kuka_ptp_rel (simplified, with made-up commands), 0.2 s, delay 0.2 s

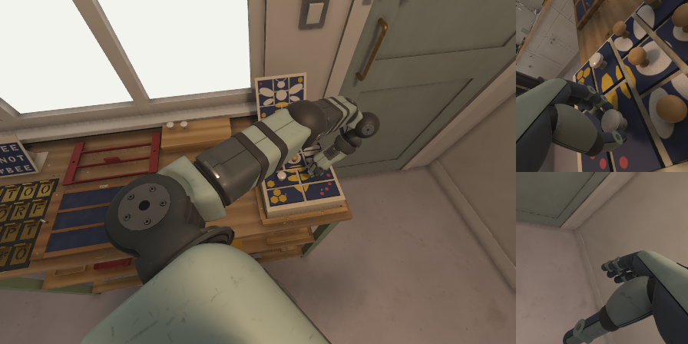R joints 153 -12 -61 124 -57 -9 -17, 430 -358 358, 0 0 -100, 100 0 0, 81, tips 13 -10 103, 18 89 104, 3 90 105, -11 90 102. L joints 91 -1 -7 34 -61 -94 -137, 509 192 101, -1 -2 -100, 95 -31 0, 26, tips 15 -20 105, 21 -59 106, 5 -59 105, -8 -36 47. Torso joints 797. Base. Head 47 58. Camera 102 48 715, 36 38 -85, 73 -69 0

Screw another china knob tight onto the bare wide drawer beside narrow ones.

L: PTP_REL {A1 3.70, A2 5.61, A3 3.12, A4 8.66, A5 4.56, A6 10.32, A7 11.24}
L: GRIP(39.8)
L: SET_index({index_x -0.2, index_y 1.1, index_z 0.0})
L: SET_ring({ring_x 0.0, ring_y 0.6, ring_z 3.0})
